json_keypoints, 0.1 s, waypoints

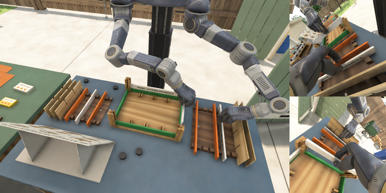R 459 233 133, 3 1 -100, 0 100 1, 3, tips 15 37 124, 23 55 125, 6 55 125, -11 43 56, -22 41 51. L 458 455 66, 0 -20 -98, 0 98 -20, 15, tips 15 -32 125, 24 -62 126, 7 -61 125, -10 -40 66, -21 -39 59. Base. Camera 1024 159 749, -67 -16 -73, -24 97 1
{"right": {"points": [454.7, 231.7, 253.0, 458.6, 221.8, 132.9, 458.5, 244.5, 133.2], "thumb": [14.8, 37.1, 124.0], "index": [23.5, 54.8, 125.4], "middle": [6.5, 54.8, 125.1], "ring": [-10.5, 42.6, 55.8], "little": [-21.9, 41.0, 50.9]}, "left": {"points": [457.9, 479.1, 183.7, 457.8, 472.4, 62.7, 458.0, 438.5, 69.5], "thumb": [15.1, -31.9, 124.5], "index": [23.8, -61.7, 125.5], "middle": [6.7, -61.1, 125.0], "ring": [-10.1, -40.0, 66.5], "little": [-20.9, -38.9, 59.4]}, "base": [0.0, 0.0, 0.000]}

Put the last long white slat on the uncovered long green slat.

{"right": {"points": [457.5, 231.7, 250.3, 458.7, 223.0, 130.2, 458.7, 243.0, 130.5], "thumb": [17.1, 56.5, 116.8], "index": [21.0, 44.1, 121.3], "middle": [5.6, 45.0, 120.3], "ring": [-10.8, 42.8, 55.4], "little": [-21.1, 40.2, 51.5]}, "left": {"points": [457.9, 480.0, 182.9, 457.9, 473.4, 61.8, 458.1, 439.2, 68.7], "thumb": [15.1, -32.2, 124.5], "middle": [6.8, -61.1, 125.1], "ring": [-10.2, -40.0, 66.9], "little": [-21.4, -38.8, 59.6]}, "base": [-0.8, 0.0, 0.000]}
